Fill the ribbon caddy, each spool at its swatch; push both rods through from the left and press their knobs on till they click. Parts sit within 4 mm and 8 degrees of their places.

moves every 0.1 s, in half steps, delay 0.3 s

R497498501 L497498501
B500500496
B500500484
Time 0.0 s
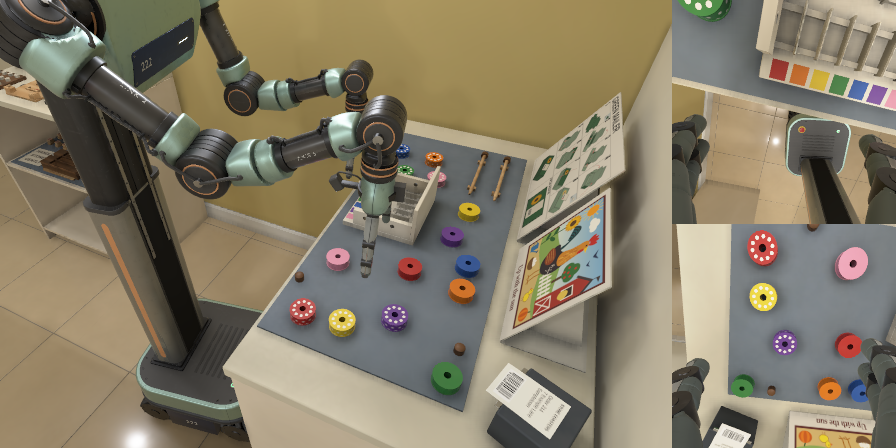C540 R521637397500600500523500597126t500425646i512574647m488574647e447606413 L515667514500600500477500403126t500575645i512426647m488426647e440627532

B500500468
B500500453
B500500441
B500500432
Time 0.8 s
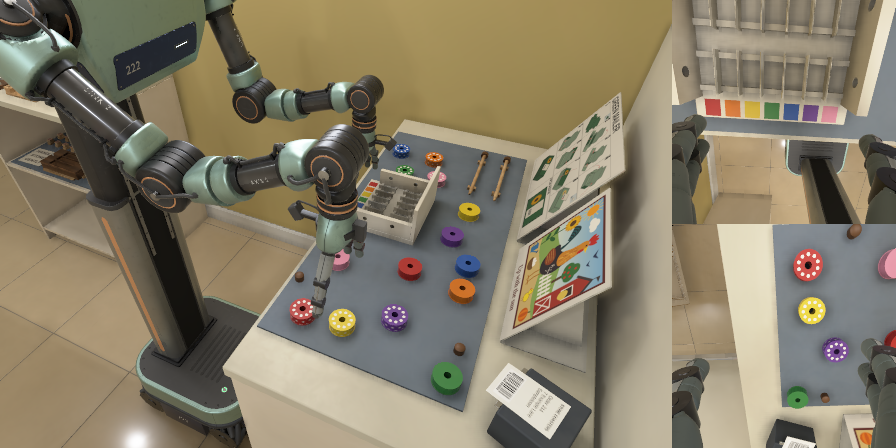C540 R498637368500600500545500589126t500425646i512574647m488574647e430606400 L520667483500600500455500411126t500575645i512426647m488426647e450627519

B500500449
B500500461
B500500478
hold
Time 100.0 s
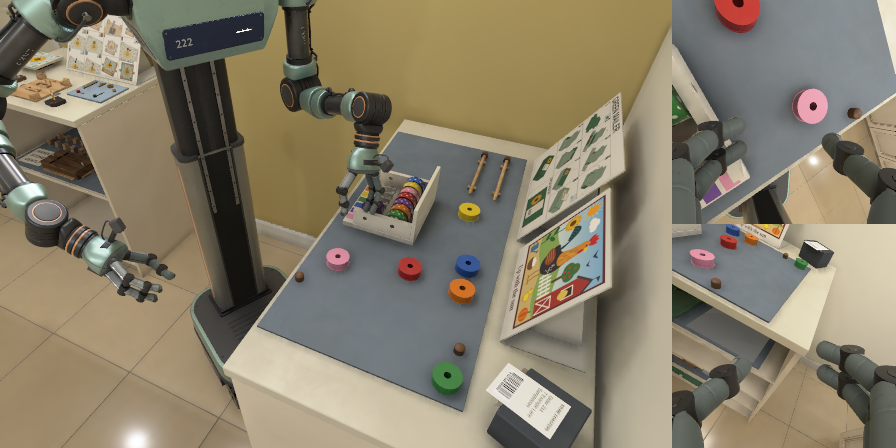C540 R416663394586547480499463407056t500463645i512536646m488537647e318597456 L515666454486592463431465437065t500542645i512460647m488460647e478631535

L486512465534464528500
L486514465534462528500
L487518464532462527500
L486520465531464526500
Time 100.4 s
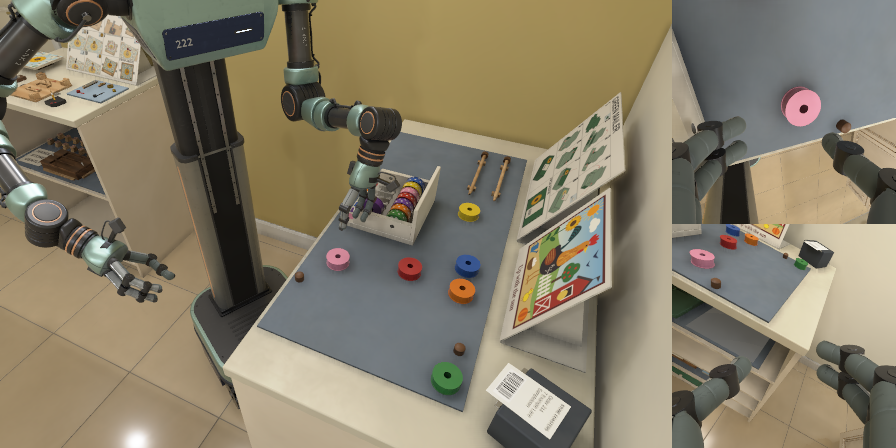C540 R416663393586547480499463407056t500463645i512536646m488537647e318597456 L512668447473594482457471414065t500542645i512460647m488460647e482627519

L487524471527468524500
L492526479525472520500
L497524489519478514500
L498516496511484509500
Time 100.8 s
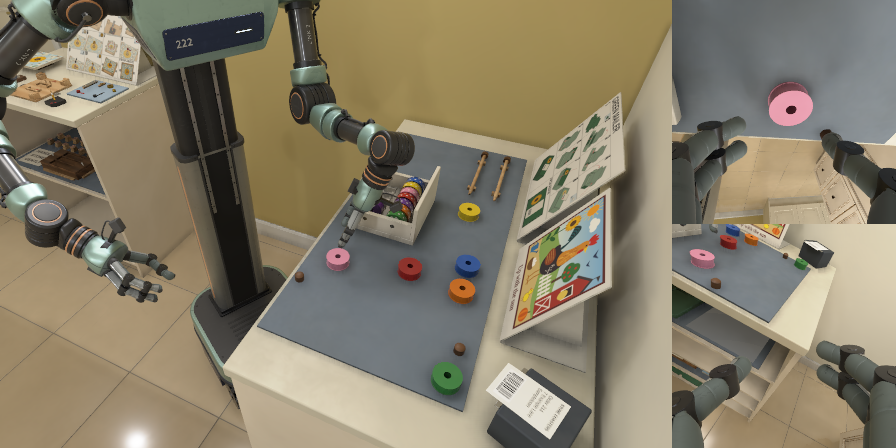C540 R416663394586547480499463407056t500463645i512536646m488537647e318596456 L509672440460591494482486403065t500542645i512460647m488460647e488624510

L499508502504492505500
L501502503
L501500503500500500500
hold
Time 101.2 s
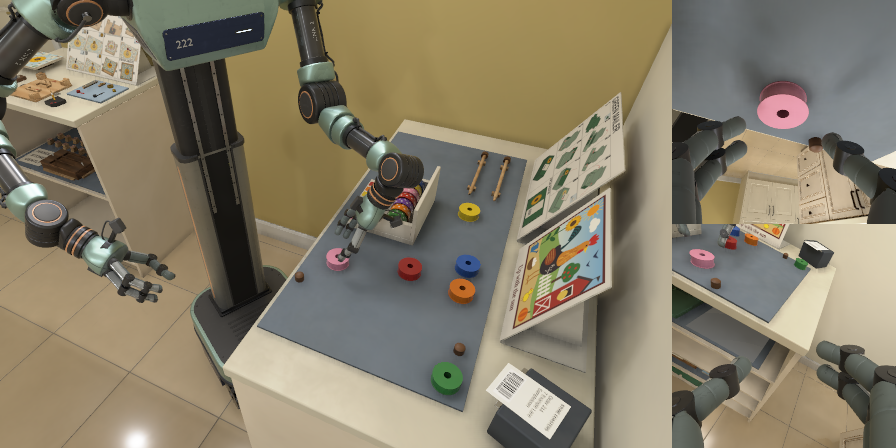C540 R416663393586547480499463407056t500463645i512536646m488537647e318596456 L507677437450587500499499400065t500542645i512460647m488460647e494620504

hold
L501516503
L502534504
L502542504
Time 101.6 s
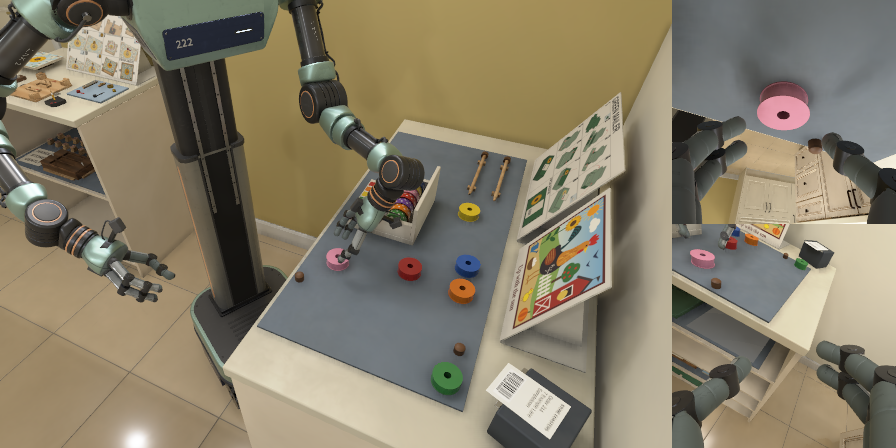C540 R416663394586547480499463407056t500463645i512536646m488537647e318596456 L507677437449586500500500400065t500542645i512460647m488460647e494620504

L502536504t500499500i500501500m500501500
L501530503t500496500i500503500m500503500
L500522504
L500510504t500489500i500511500m500511500
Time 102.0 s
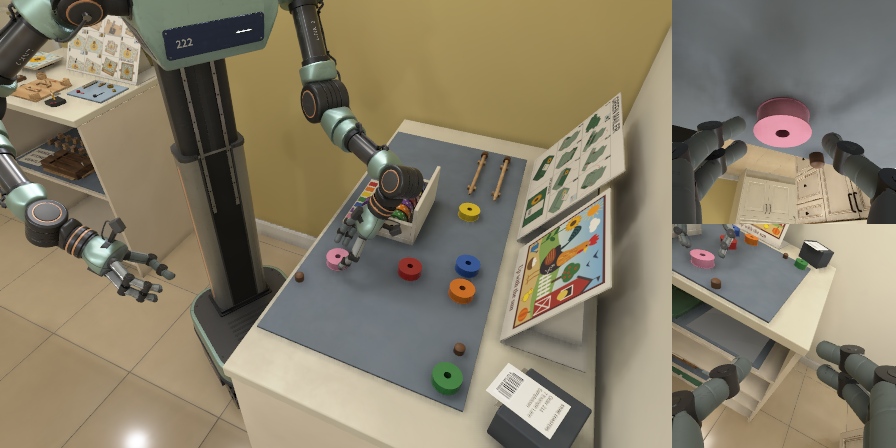C540 R416663394586547480499463407056t500463645i512536646m488537647e318596456 L507685437449586500500500400065t500542645i512460647m488460647e496619503

L501504503t500488500i500512500m500512499
L501504503t500499500i500501500m500501499
Lt500497499i500504500m500503499
Lt500493498i500505499m500507498
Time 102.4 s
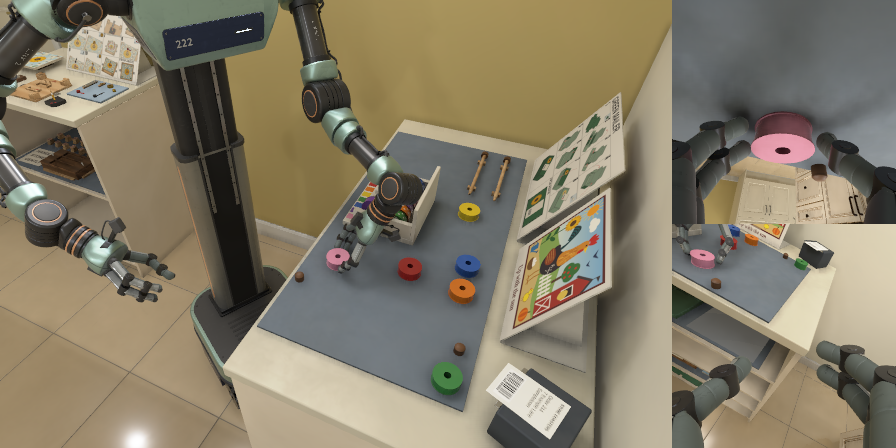C540 R416663394586547480499463407056t500463645i512536646m488537647e318596456 L507687437449586500500500400054t500535645i512462646m488466647e496618503

R503496499499500502500t500497500i500503500m500502499 L502500501498502499500t500490498i500507500m500510499
R504482490496496510500 L501486503497504498500i500508499
R507470478494494517500t500496500i500504500m500504499 L501468503492506497500t500490498i500508499m500512498
R509472463491490525500t500497500i500504500 L502456508485516490500t500490498i500507499m500513498
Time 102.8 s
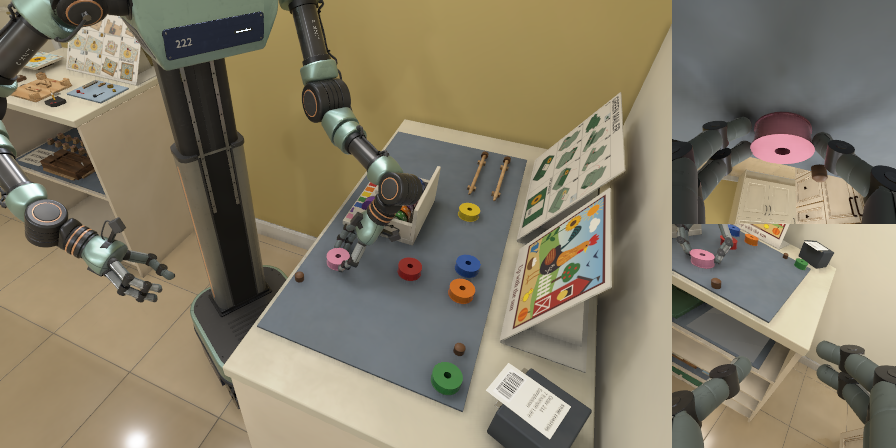C540 R416663393586548480499463407057t500462645i512536646m488537647e318597456 L507688437450586501500501400050t500533645i512466646m488465646e496618502

R513482449489488529500 L503456518476528482500
R515490434487486536500m500501500 L505458526469536478500t500489498i500505500
R513498426485486543500 L509464531468538475500
R516504418482486548500 L512468533466538474500
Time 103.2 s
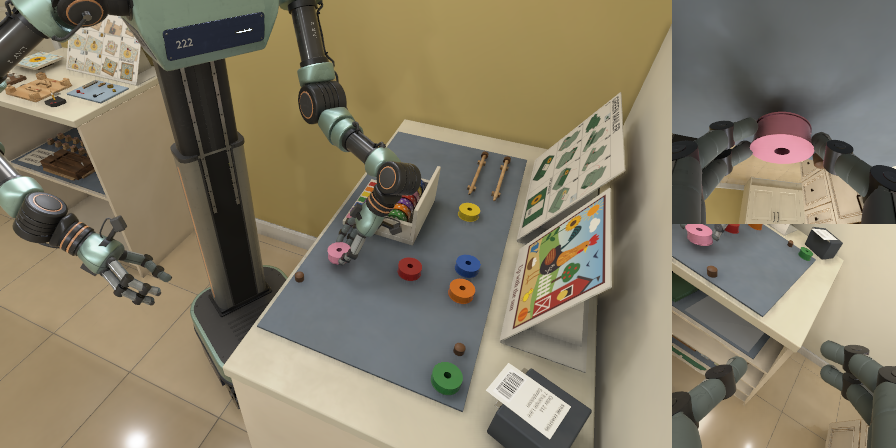C540 R418659386578560482512458410065t500459645i512540646m488540646e319593447 L508680438456590497488491401047t500532645i512470646m488466647e491622507

R518506415481484549500 L511472535465538473500
R520508416483484550500 L513476536466538472500
R517508419483484550500 L511478535468536473500
R520510416482484552500 L511478535466538472500
